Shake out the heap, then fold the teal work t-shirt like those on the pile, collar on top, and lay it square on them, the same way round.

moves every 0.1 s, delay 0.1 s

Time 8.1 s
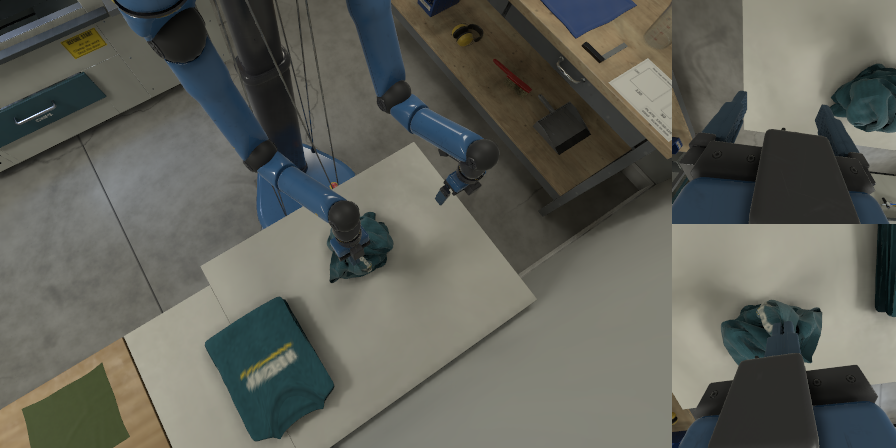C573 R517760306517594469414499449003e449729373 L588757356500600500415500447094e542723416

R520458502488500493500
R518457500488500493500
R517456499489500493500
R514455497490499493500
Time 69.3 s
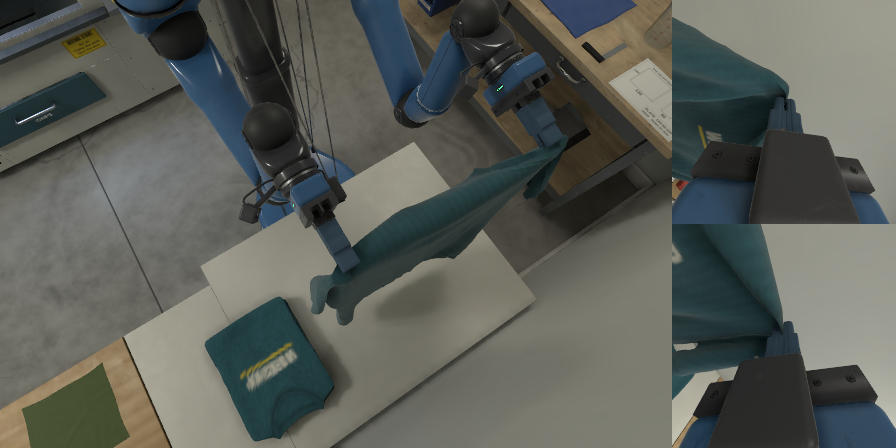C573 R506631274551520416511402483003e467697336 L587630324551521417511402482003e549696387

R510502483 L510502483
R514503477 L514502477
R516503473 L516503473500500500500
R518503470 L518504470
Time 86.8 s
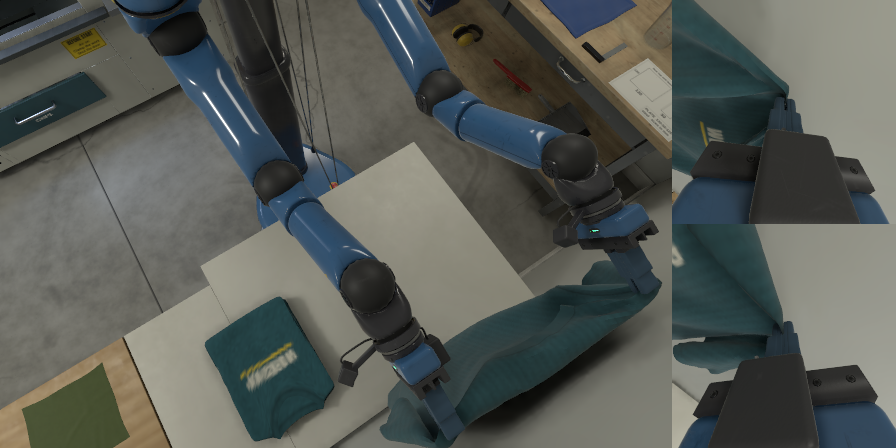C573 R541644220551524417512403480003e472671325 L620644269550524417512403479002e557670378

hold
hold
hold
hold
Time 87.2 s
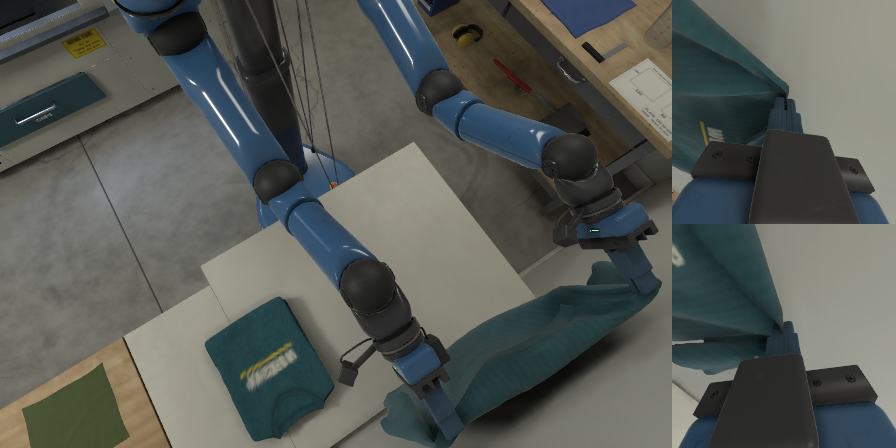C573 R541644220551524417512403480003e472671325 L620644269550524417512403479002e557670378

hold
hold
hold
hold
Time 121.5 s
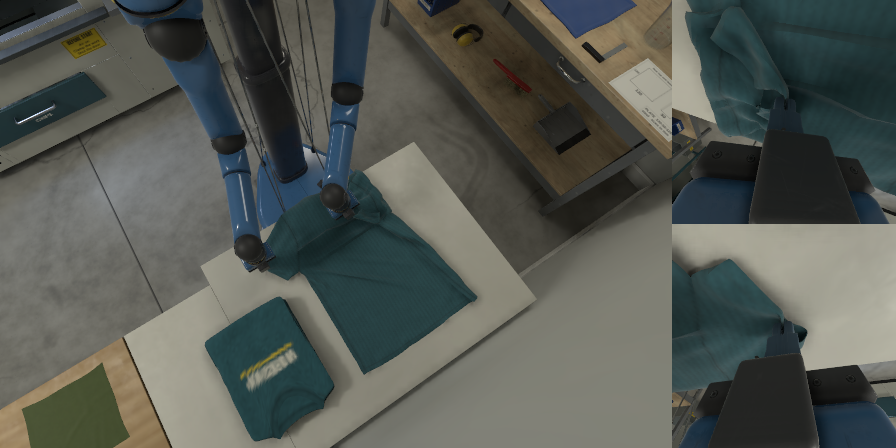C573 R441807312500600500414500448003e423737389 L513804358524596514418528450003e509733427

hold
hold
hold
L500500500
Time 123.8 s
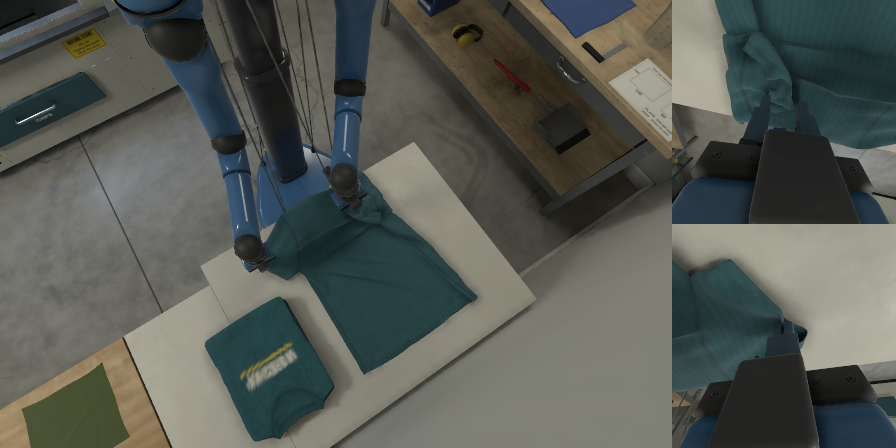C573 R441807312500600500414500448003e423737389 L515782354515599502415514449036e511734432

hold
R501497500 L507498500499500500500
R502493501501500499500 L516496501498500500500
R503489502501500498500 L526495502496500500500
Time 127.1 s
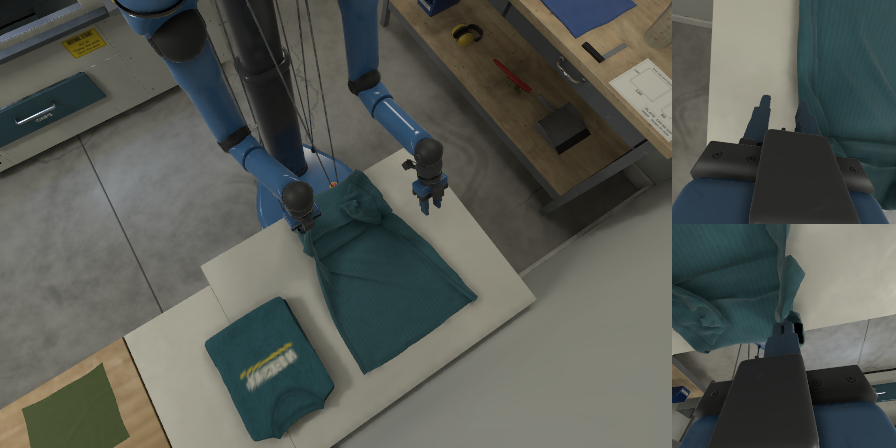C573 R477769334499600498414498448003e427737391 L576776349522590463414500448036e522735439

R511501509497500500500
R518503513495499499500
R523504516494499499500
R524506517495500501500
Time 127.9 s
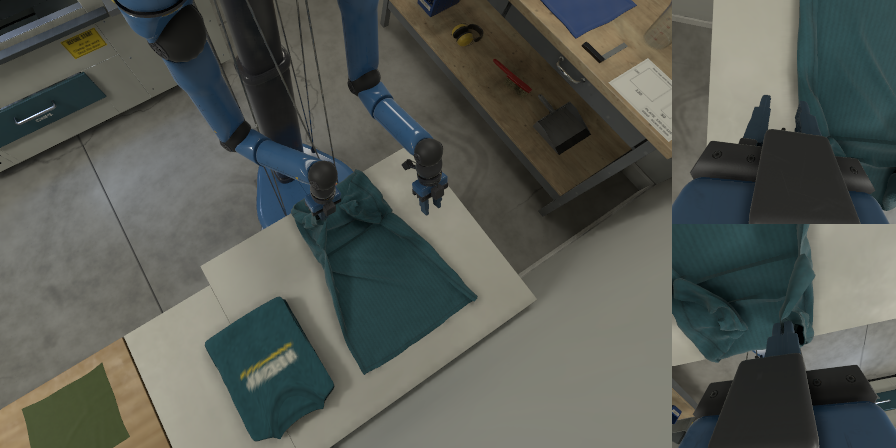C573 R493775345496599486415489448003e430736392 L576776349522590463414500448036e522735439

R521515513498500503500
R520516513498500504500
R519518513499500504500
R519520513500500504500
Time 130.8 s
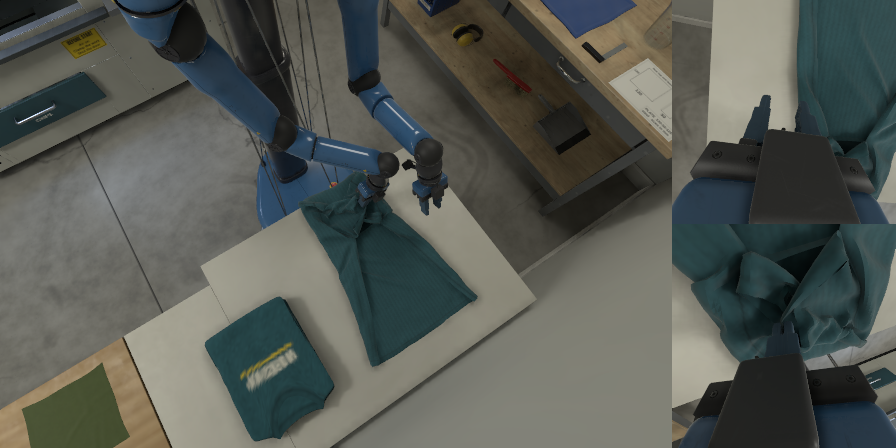C573 R524801364477596486418473450003e462727388 L576776349522590463414500448036e522735439

hold
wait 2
R500499500500500501534
hold
R500500500500500500500
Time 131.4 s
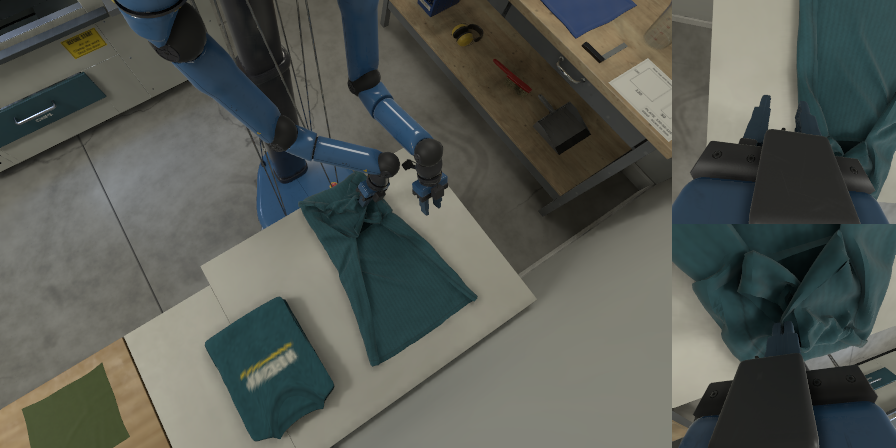C573 R524801364476596486418472450003e462727388 L576776349522590463414500448036e522735439

hold
hold
hold
hold
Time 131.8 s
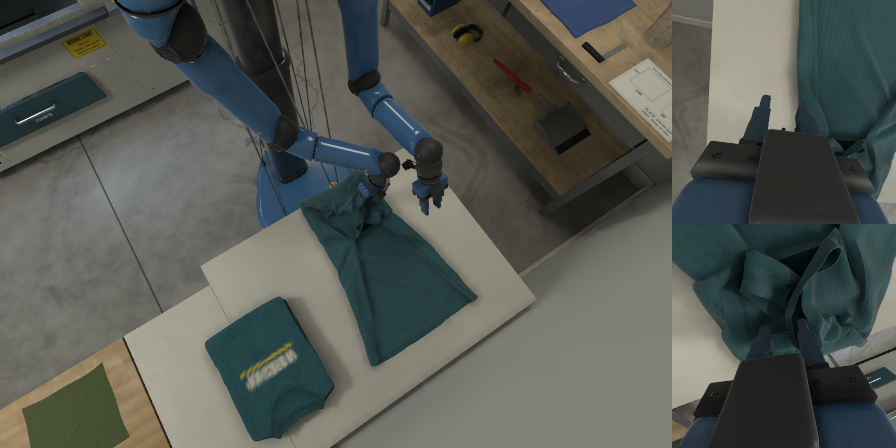C573 R524801364476596486418472450037e462727388 L576776349522590463414500448036e522735439

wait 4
R503491502501500499500
R506481504501500497500
R504471500500500493500
R498464493499499491500
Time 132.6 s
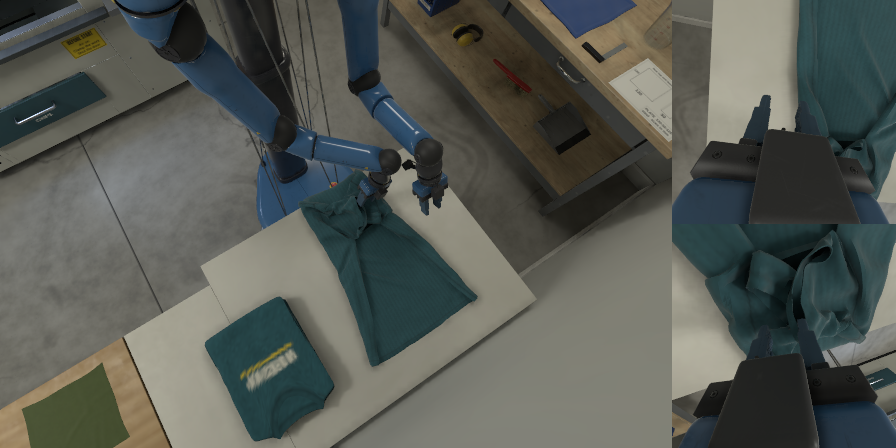C573 R526793365482597486417477450037e459729389 L576776349522590463414500448036e522735439

R490466484498497489500
R485472476496497488500
R481479469495496490500
R479486465495495491500
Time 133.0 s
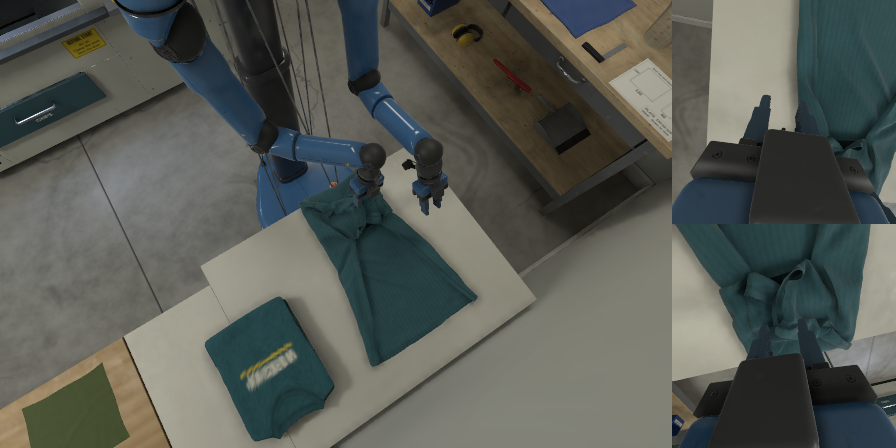C573 R522781357498598482416488447037e449732389 L576776349522590463414500448036e522735439

R478490464496496492500
R478492463496496493500
R479494462495496493500
R479495463495496493500
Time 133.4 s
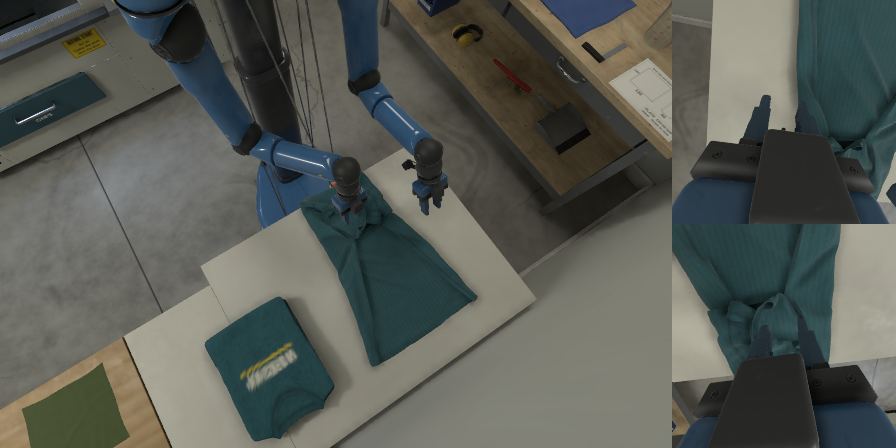C573 R511776338513596475419496441037e434736390 L576776349522590463414500448036e522735439

R479496463496495493500
R480497462495495492500
R482498461494496493500
R485499459494496494500
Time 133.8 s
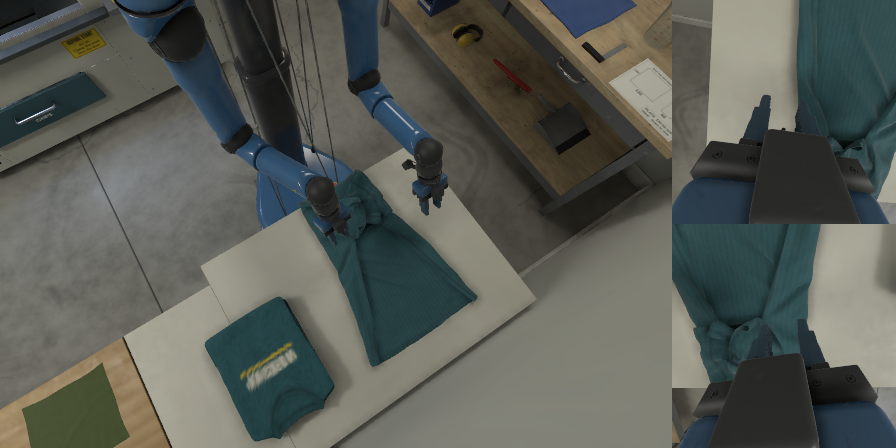C573 R502775321525592470424500436037e428736391 L576776349522590463414500448036e522735439

R488500458494496494500
R491501457493496494500
R494502457493496494500
R496502458494496495500
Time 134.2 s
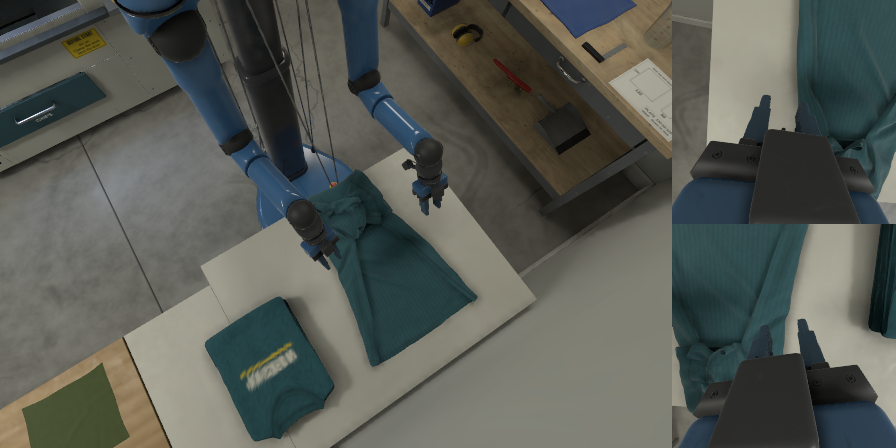C573 R498776302536586464428501431037e429736387 L576776349522590463414500448036e522735439

R497502466495496496500
R498501476496497497500
R499501488498499498500
hold
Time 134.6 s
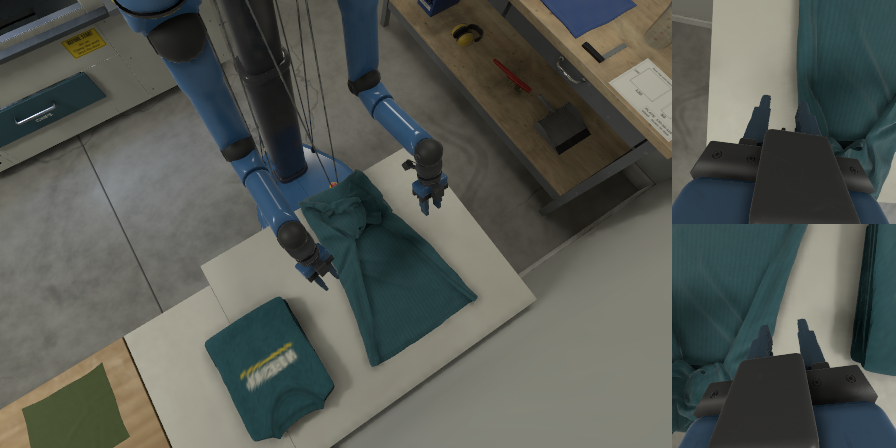C573 R497776291542582461431500427037e431735382 L576776349522590463414500448036e522735439

hold
hold
hold
hold
B502500500
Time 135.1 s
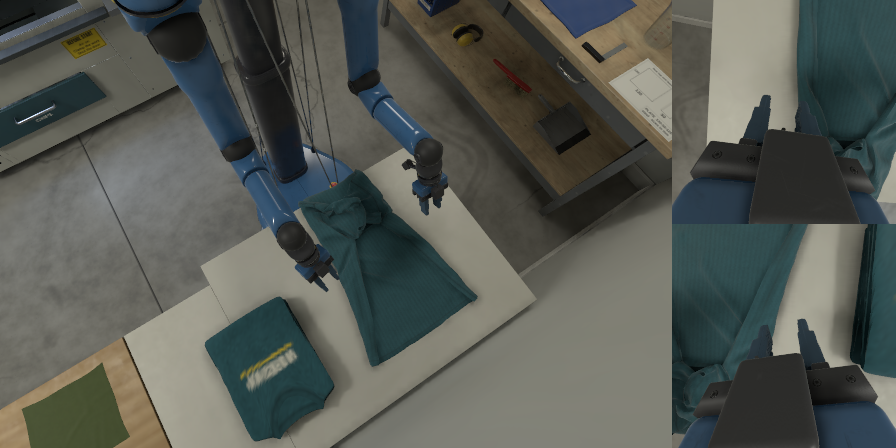C573 R497776291542582461431500428037e431735382 L576776349522590463414500448036e522735439

B509498499
B517495498
R501501497500500500500 B523493498
B526492497
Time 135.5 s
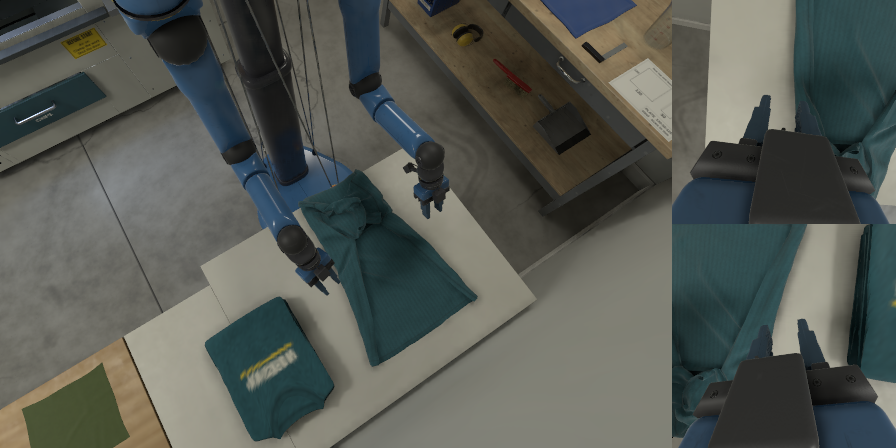C573 R497776287541582460431500428037e432735378 L577775345522590463414500448036e523735435

R501502497 B526492497
B522493497
B515495498
hold
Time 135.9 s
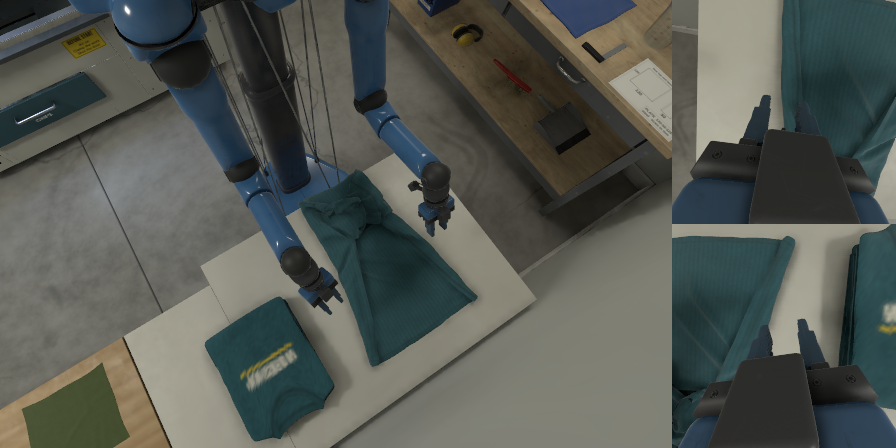C573 R499777273541582460430500428037e434735366 L580777330522591464414500449036e527735421

hold
hold
hold
hold
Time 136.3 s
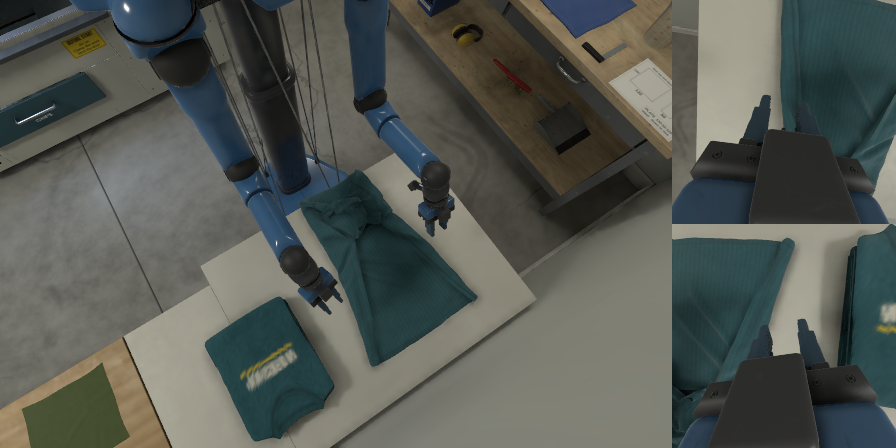C573 R499776275541582460430500428037e434735366 L579776332522590463414500449036e527735421

hold
hold
hold
hold
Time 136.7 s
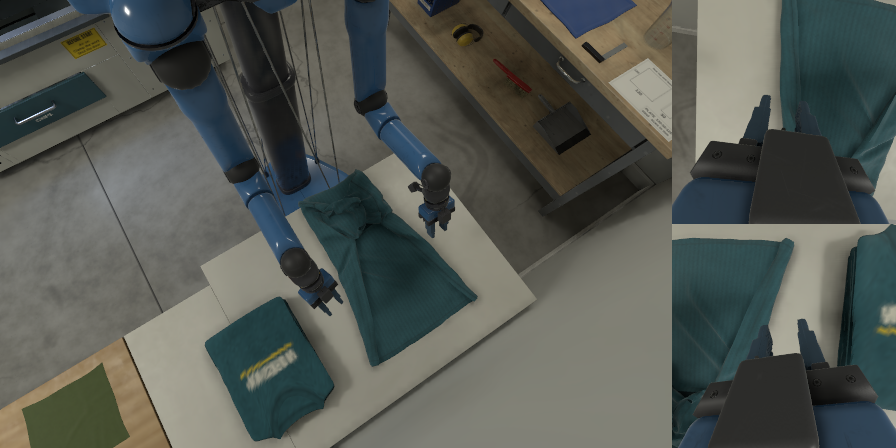C573 R499777274541582460430500428037e434735366 L579776331522590463414500449036e527735421

hold
R504495495 L505495494499501499500
R508490488499500499500 L510490485498502499500
R513485481499501499500 L516485477496503499500
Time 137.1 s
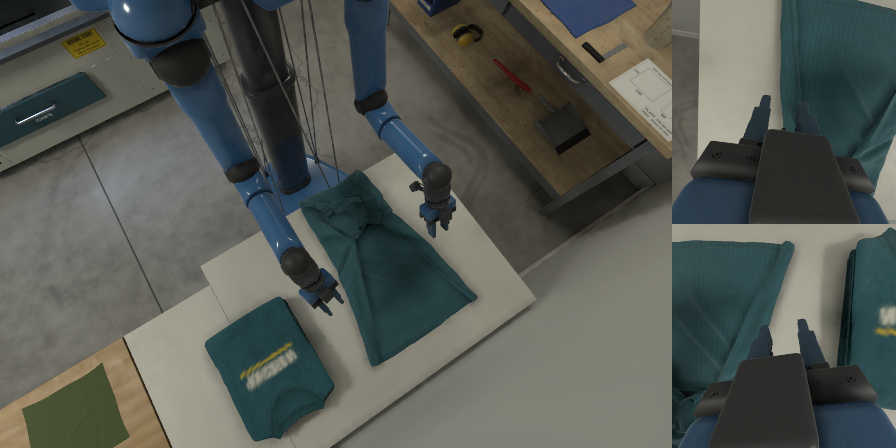C573 R501774272542581459430500428037e436735364 L581774329522590461413500451036e528734419

R517480476499501499500 L520481472495504498500
R518478475499501499500 L522478470495504497500
R517478476499501499500 L521478470495504498500
R517477477498501499500 L521478471495504498500
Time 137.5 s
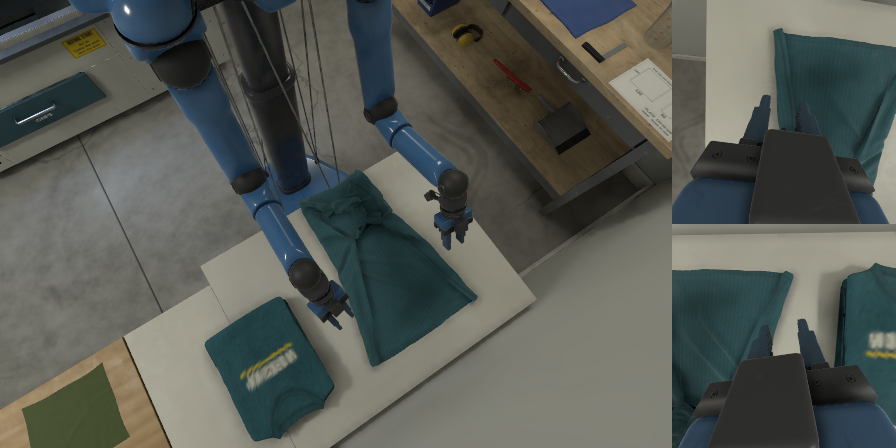C573 R508765261542580458429500430037e442731353 L591765316522586454410499456036e535731409

R517477476498501498500 L521478471495504497500
R517478476 L521478471495504497500
R517478475499501499500 L521478470495504498500
R517478475498501499500 L521478470495504498500
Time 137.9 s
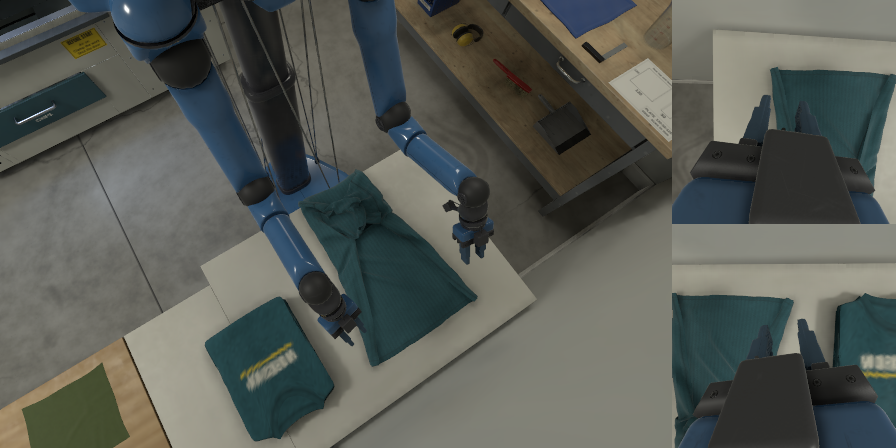C573 R516755250543578455428500431037e449725343 L600755302522581446408500462036e543724399

R516479477498501498500 L520478471494504498500
R513482482 L516482478495503498500
R509487487499501499500 L511487485497502498500
R504493494 L505493492
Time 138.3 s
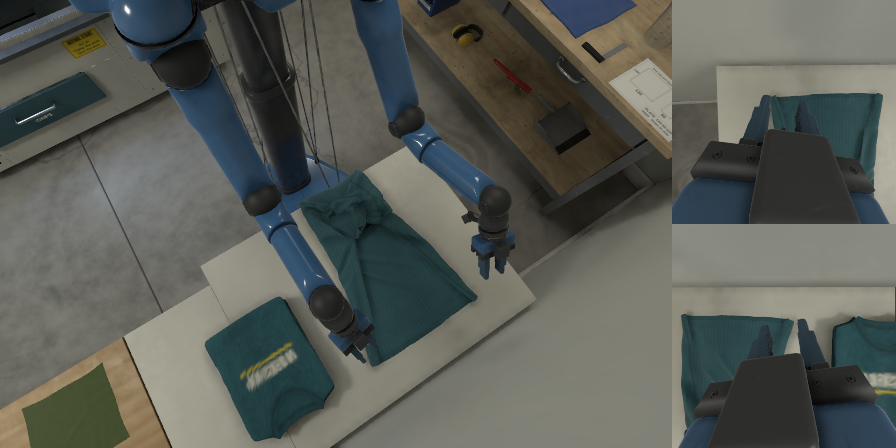C573 R522748241544577453427500432037e454719335 L607748292521577440406500466036e550718392

R501497499 L501497498
hold
hold
hold
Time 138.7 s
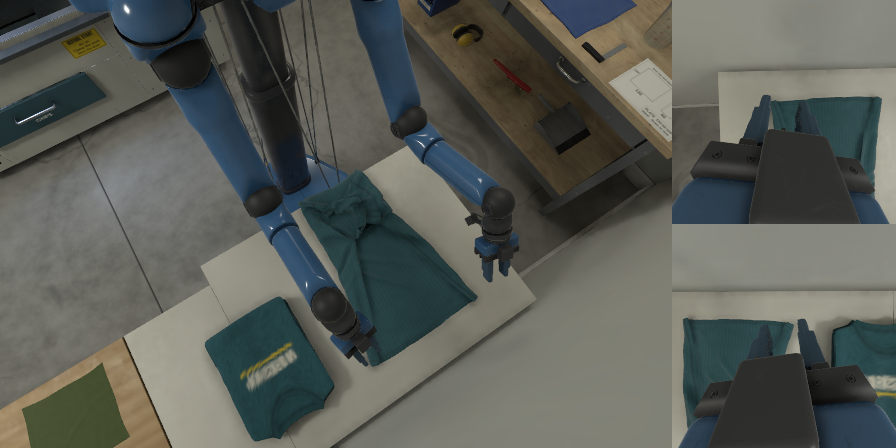C573 R523747241544576453427500432037e455719335 L608747291522577439406500467036e550717391

L500500500500501500500
hold
R499500500
hold
hold
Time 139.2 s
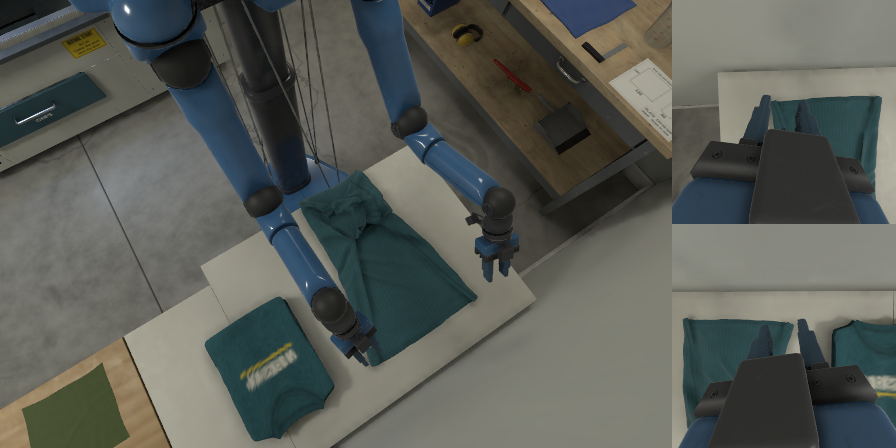C573 R523747241544576453427500432037e455719335 L608747291521577439405500467036e550717391

hold
R500501500 L499501501
R500505500e500505500 L500505501e500506501
R500510500e500512500 L500511500e500512500
R500516500e500518500 L500516500e500518500
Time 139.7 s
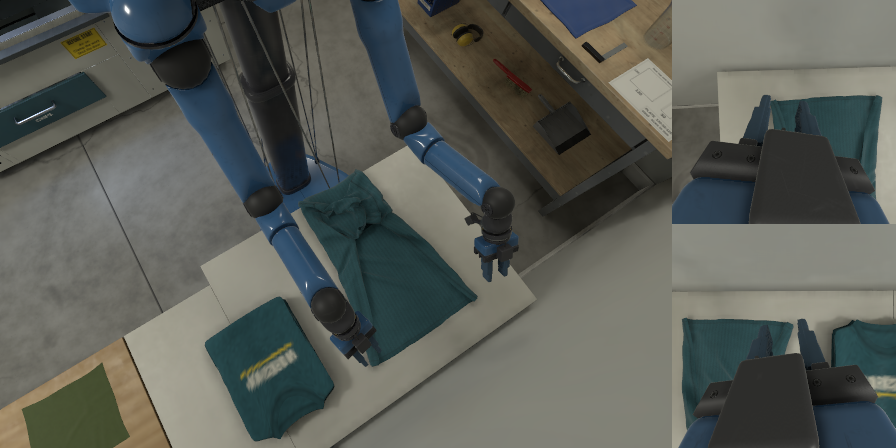C573 R522749241544576453427500432037e455721335 L608749291521577439405500467036e550720391

R500521500e500520500 L500521500e500520500
R500525500e499521501 L500525500e499521501
R500524500e499521501 L500524500e499521501
R499521501e500521500 L500521500e500521500
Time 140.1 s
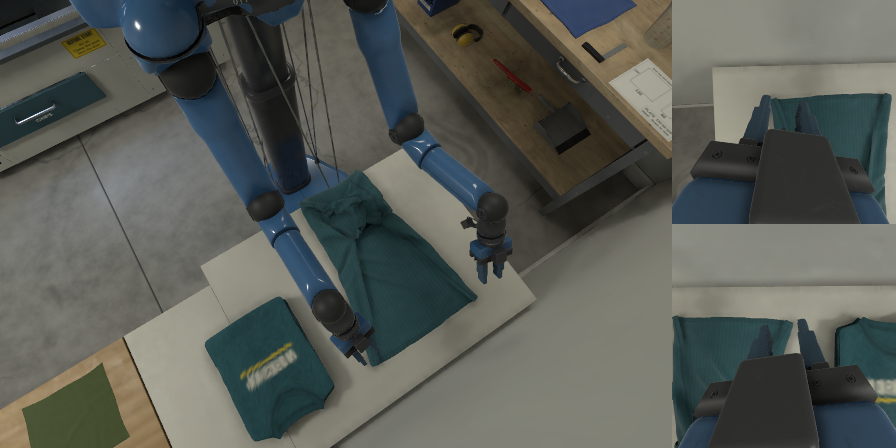C573 R522758241544576453427500432037e455728335 L608758291521577439405500467036e550727391

R499520501e500521500 L500519500e500521500
R500520500e500520500 L500519500e500521500
R500520500e500520500 L500520500e500521500
R500520500e500520500 L500520500e500521500
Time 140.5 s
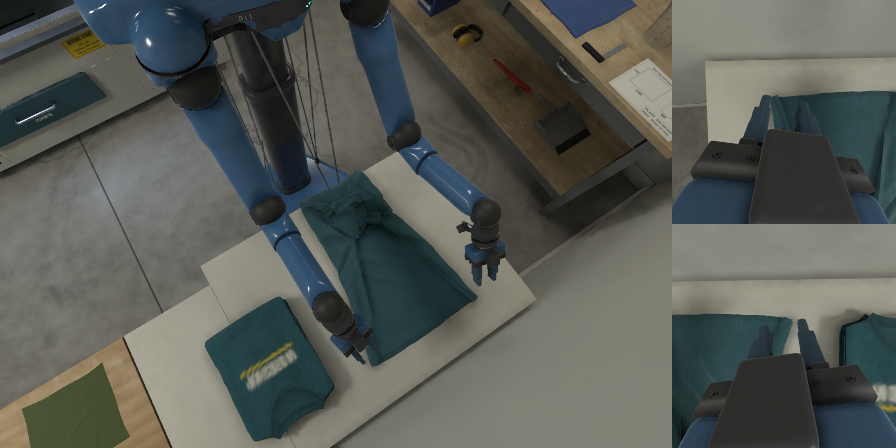C573 R522769241544576453427500432037e454740335 L608769291521577439405500467036e550738391

R500520500e500520500 L499520500e500521500
R500520500e500520500 L499520500e500521500
R500520501e500521500 L500521501e500521500
R500519501e500521500 L500519501e500521500
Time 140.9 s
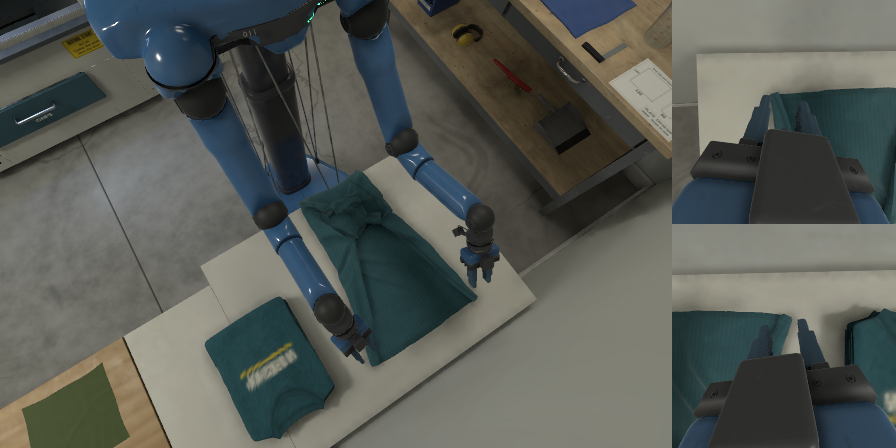C573 R522777241544576453427500432037e455747335 L608777291521577439405500467036e550745391

R500520500e500521500 L500520500e500521500
R500521500e500521500 L500520500e500521500
R499521500e500521500 L500520500e500521500
R499518500e500520500 L500518500e500520500
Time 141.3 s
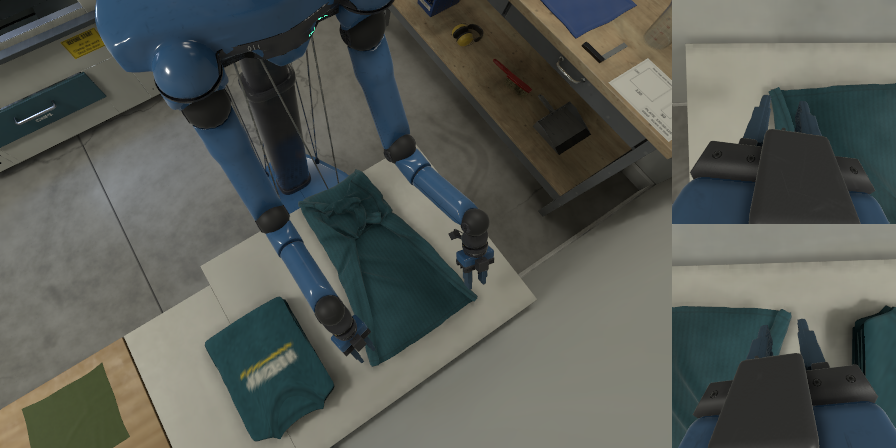C573 R522787241544576453427500432037e455758335 L608787291521577439405500467036e550757391

R500513500e501519499 L500514500e500519499
R500507500e501512499 L500507500e500513499
hold
hold
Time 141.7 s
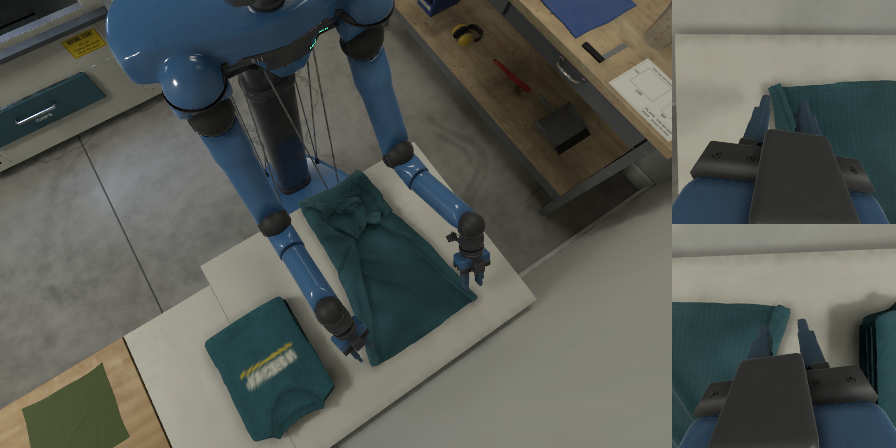C573 R522792241544576453427500432037e455764335 L608792291521577439406500467036e550763391

hold
hold
hold
R504503498500502500512 L502503497500498500510
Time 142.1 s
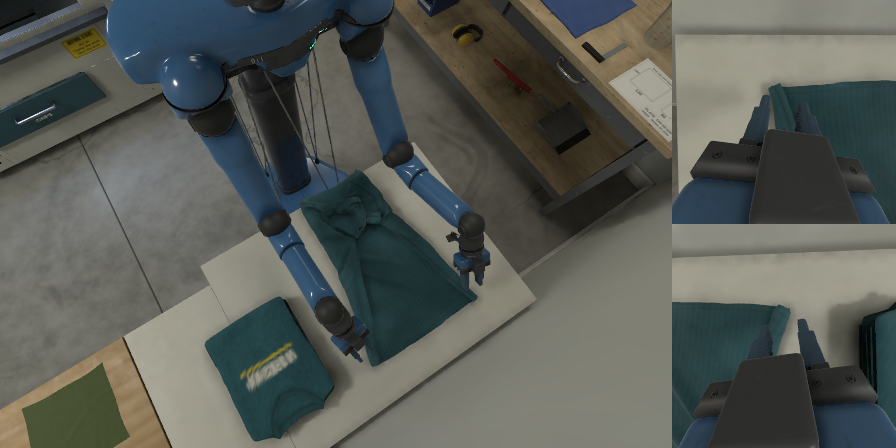C573 R522792241544576453427500432037e455764335 L608792291521577439405500467036e550762391

R508505495500504500500 L505505494500496500500
R511508492500507500500 L508508491500494500500
R513511490500510500500 L510512489500493500500
R512515490500511501500 L509515488500492500500
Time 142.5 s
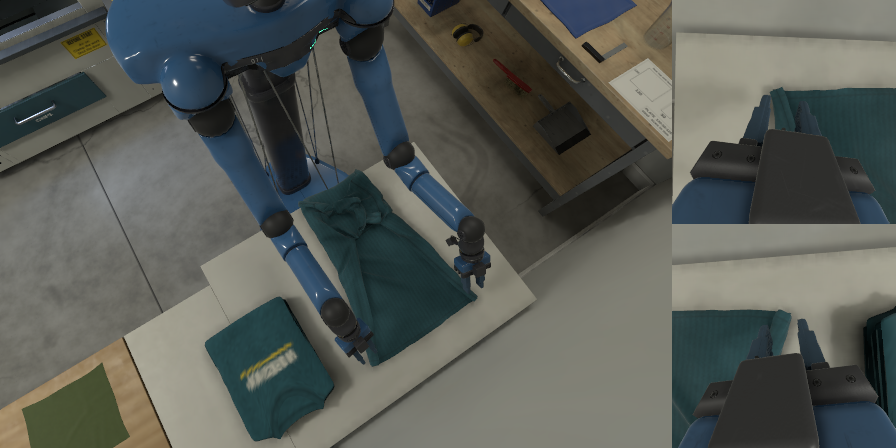C573 R526795238540577450421500438039e459761333 L610795288525577441408500461036e551760388

R510517491500511501500 L507517490500491500500
R507519493500509500500 L505518492500492500500
R504520495499505500500 L503519494500495500500
R501517497499503500500 L502516497500497500500
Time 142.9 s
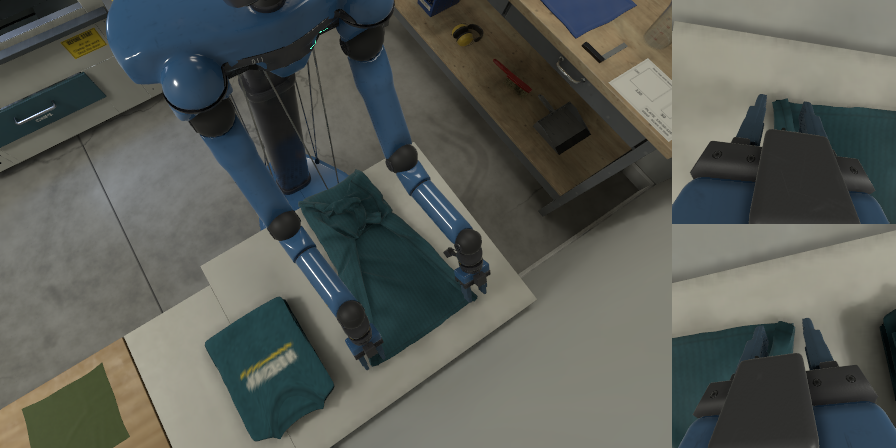C573 R530803234532577444413500450049e464756330 L613803284532577444413500450046e552756383

R500512499500502500500 L500512499500498500500
R500505500 L500505500
R499501500 L500501501
hold
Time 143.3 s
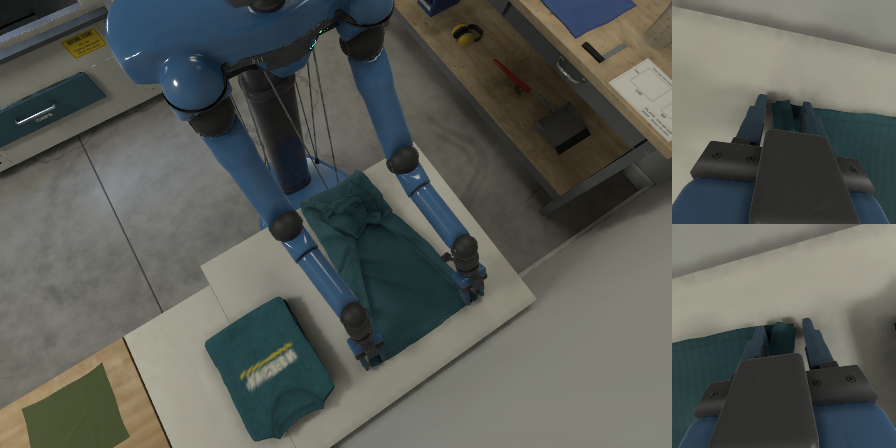C573 R531808234530577444412500452049e464756330 L614808283533577445415500448046e552755383

hold
hold
hold
L500500499
hold
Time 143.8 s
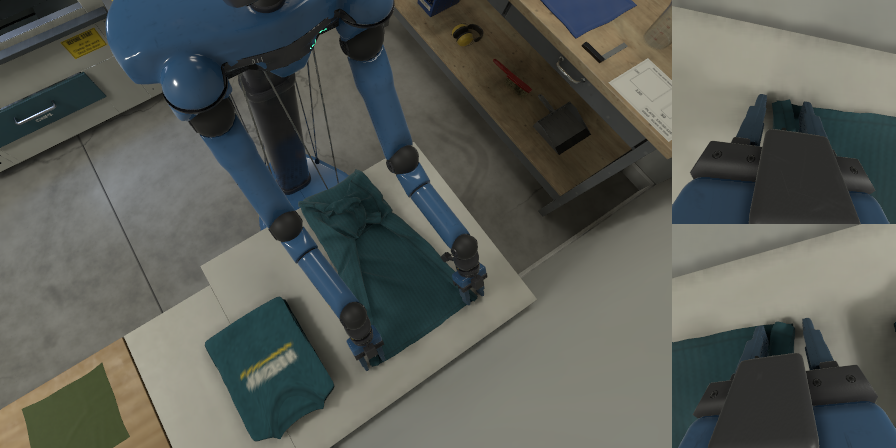C573 R530808234531577444412500452049e464756330 L614808283533577445415500448046e552755383

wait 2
R500500500500501500460 L499499500500500500460
R500500500500501500460 L499499500500500500460
R500499500500500500460 L500500500500500500460
hold
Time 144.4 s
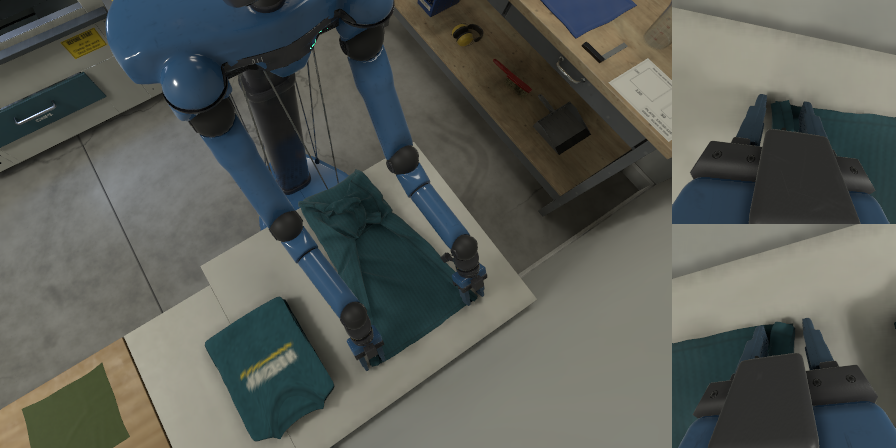C573 R530808233530577443412500453049e464756330 L613808283533577445415500448046e552755382

L500499500500500500490
R500500501500500500490 L500500501500500500491
R500500501500500500491 L500500500500500500490
R500500500500500500490 L500500500500500500490
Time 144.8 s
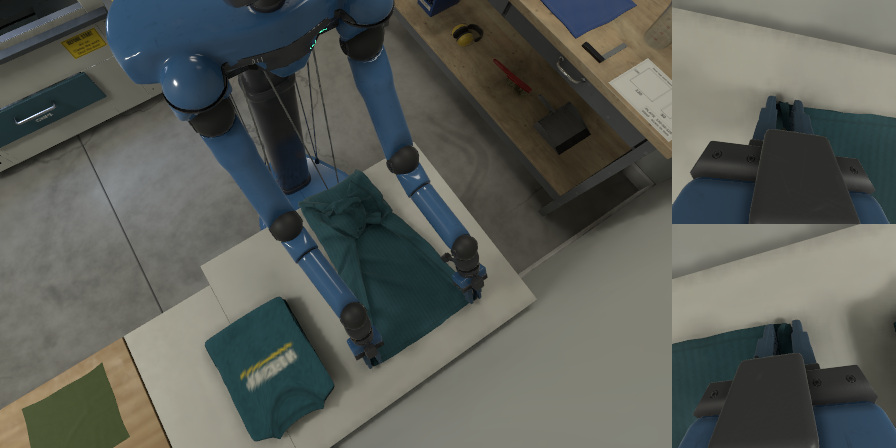C573 R530808234530577443412500453023e464756330 L614808283533577445415500448022e552755382

R500499500500500500490 L500499500500500500492
R500499500500500500490 L499500501500500500494
R500500500500500500494 L499500501500500500494
R500500500500500500493 L500500500500500500494
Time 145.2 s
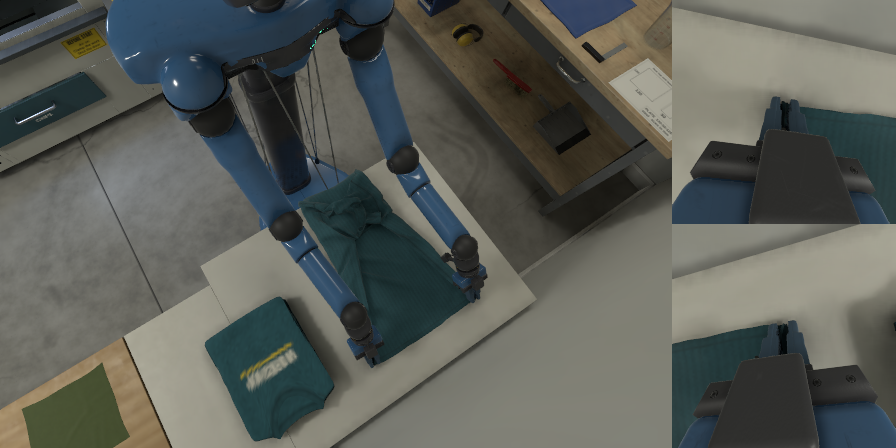C573 R530808234530577444412500453013e464756330 L614808283533577445415500448012e552755382

R500499500500500500493 L500499500500500500495
L500499500
hold
hold
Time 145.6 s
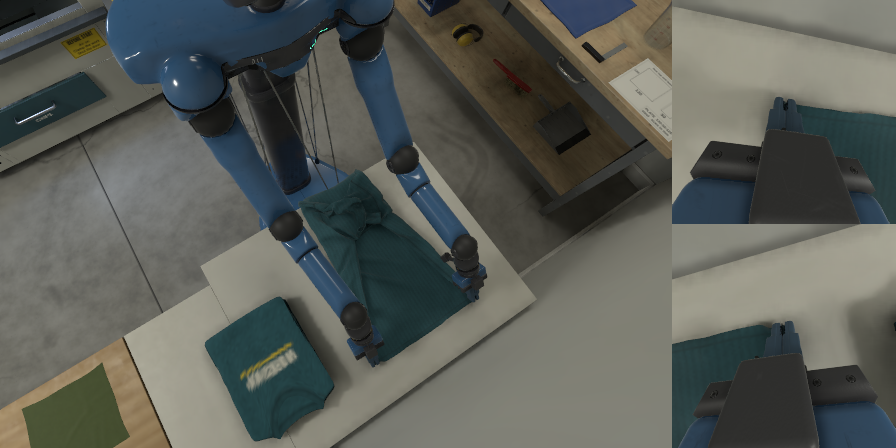C573 R530808233530577444412500453005e464755330 L614808283533577445415500448004e552755382

L500500500500500500490
hold
hold
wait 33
R501498497499499499500 L502498497499500499500
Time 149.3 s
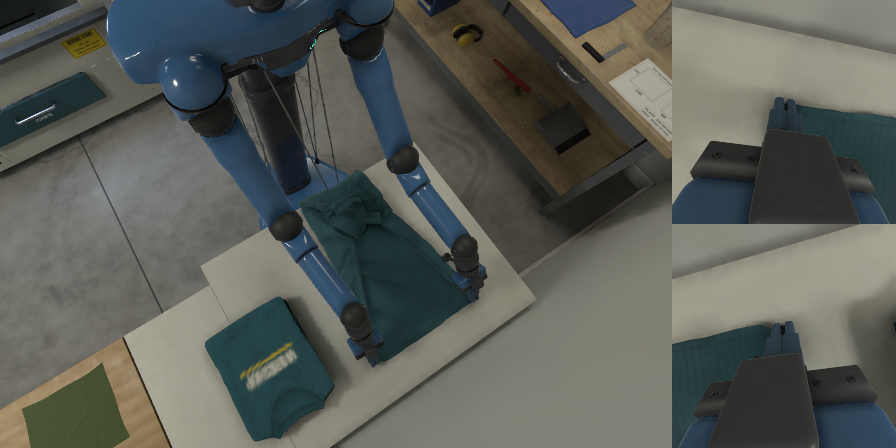C573 R530808233530577444412500453005e464755330 L614808283533577445415500448004e552755382

R503496493499497499500 L504496494
R506492492499496500500 L503491492
R508489494499496500500 L499486490499501500500
R509488498499496499500 L495484490499502500500
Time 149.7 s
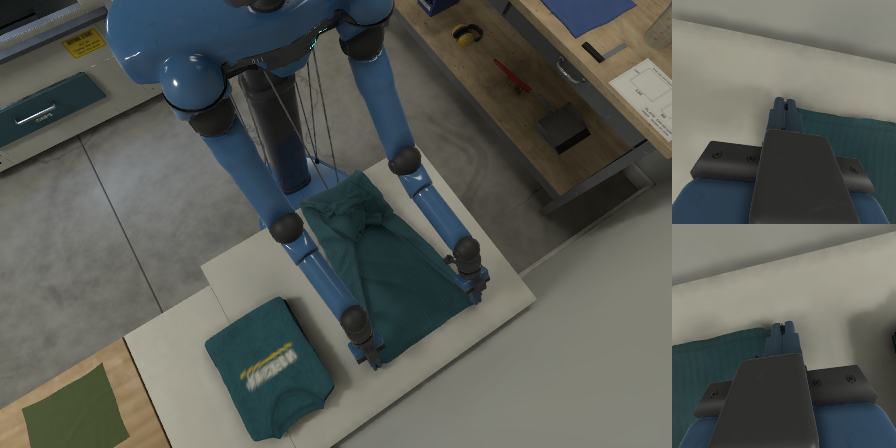C573 R533805230534576444415499448005e466753327 L614804279533576444414500449004e553752380

R508489502500497500500 L492484492499503500500
R508489504500497500500 L490484493500503500500
R509490506 L488486493500503500500
R510494506500498500500 L487490491500503500500
